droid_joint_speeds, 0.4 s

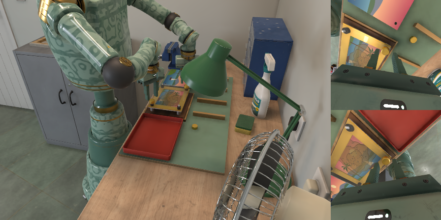R joints 63 29 -96 122 91 -105 162, 278 -79 985, -1 0 -100, -56 -83 0, 37. L joints 53 26 -72 100 94 -115 -151, 401 93 986, 0 -1 -100, 97 24 0, 36. Torso joints 486. Base. Camera 584 -968 1534, -22 80 -56, 97 26 -1

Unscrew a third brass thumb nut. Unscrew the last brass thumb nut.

[-0.04, 0.01, -0.01, -0.04, -0.06, 0.04, 0.08, 0.67, -0.04, -0.02, 0.00, -0.04, -0.06, 0.04, -0.57, 0.67, 0.000, 0.000, 0.000, 0.000]
